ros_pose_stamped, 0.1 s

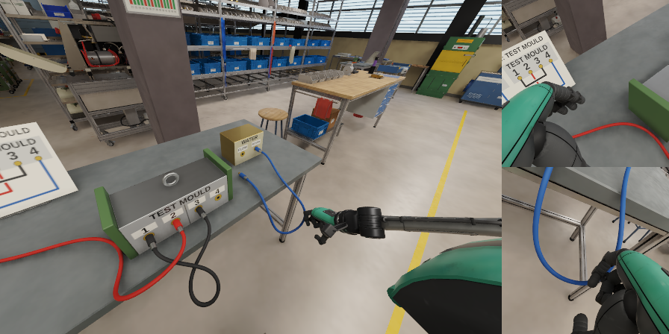R 355 -363 776, -1 11 -99, 100 -3 -1, 22, tips 17 21 107, 17 73 108, 6 43 74, -10 40 65, -22 39 58. L 386 362 1116, 4 -38 -92, -100 -9 0, 96, tips 15 12 123, 21 -106 124, 4 -106 126, -13 -106 122, -28 -105 102. Base. Camera 137 -31 1313, 73 -29 -62, -34 -94 4
right_pose: {position: {x: 0.3554, y: -0.3634, z: 0.7758}, orientation: {x: -0.716, y: -0.696, z: -0.036, w: 0.042}}
right_gripper: {position: 0.0217}
right_thumb: {thumb_x: 0.0167, thumb_y: 0.0213, thumb_z: 0.1068}
right_index: {index_x: 0.0167, index_y: 0.0729, index_z: 0.1079}
right_middle: {middle_x: 0.0064, middle_y: 0.0432, middle_z: 0.0738}
right_ring: {ring_x: -0.0102, ring_y: 0.0405, ring_z: 0.0647}
right_little: {little_x: -0.0215, little_y: 0.0392, little_z: 0.0575}
left_pose: {position: {x: 0.3857, y: 0.3618, z: 1.1163}, orientation: {x: 0.723, y: -0.662, z: 0.146, w: 0.132}}
left_gripper: {position: 0.0960}
left_thumb: {thumb_x: 0.0146, thumb_y: 0.0120, thumb_z: 0.1229}
left_index: {index_x: 0.0212, index_y: -0.1058, index_z: 0.1239}
left_middle: {middle_x: 0.0036, middle_y: -0.1063, middle_z: 0.1255}
left_ring: {ring_x: -0.0128, ring_y: -0.1064, ring_z: 0.1215}
left_little: {little_x: -0.0280, little_y: -0.1046, little_z: 0.1021}
base: {forward: 0.0000, left: 0.0000, turn_left: 0.000}

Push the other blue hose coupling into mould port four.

right_pose: {position: {x: 0.3555, y: -0.3634, z: 0.7800}, orientation: {x: -0.716, y: -0.696, z: -0.036, w: 0.042}}
right_gripper: {position: 0.0214}
right_thumb: {thumb_x: 0.0166, thumb_y: 0.0213, thumb_z: 0.1064}
right_index: {index_x: 0.0168, index_y: 0.0727, index_z: 0.1081}
right_middle: {middle_x: 0.0064, middle_y: 0.0432, middle_z: 0.0742}
right_ring: {ring_x: -0.0102, ring_y: 0.0403, ring_z: 0.0657}
right_little: {little_x: -0.0214, little_y: 0.0393, little_z: 0.0586}
left_thumb: {thumb_x: 0.0147, thumb_y: 0.0123, thumb_z: 0.1235}
left_index: {index_x: 0.0211, index_y: -0.1062, index_z: 0.1247}
left_middle: {middle_x: 0.0037, middle_y: -0.1057, middle_z: 0.1254}
left_ring: {ring_x: -0.0127, ring_y: -0.1059, ring_z: 0.1215}
left_little: {little_x: -0.0280, little_y: -0.1047, little_z: 0.1022}
base: {forward: 0.0002, left: 0.0000, turn_left: 0.000}
